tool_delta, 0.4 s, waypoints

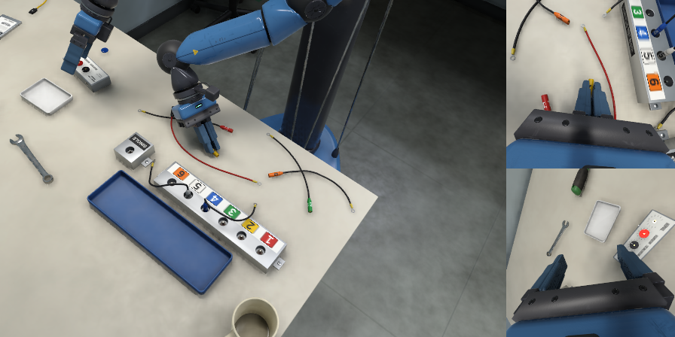R -364 649 731, -48 82 -33, -5 35 94, 94. L -36 761 579, 40 77 -50, -78 0 -63, 8. Camera 779, 7 82 56, 100 -9 0

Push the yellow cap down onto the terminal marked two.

R500500500 L510500493499499498492
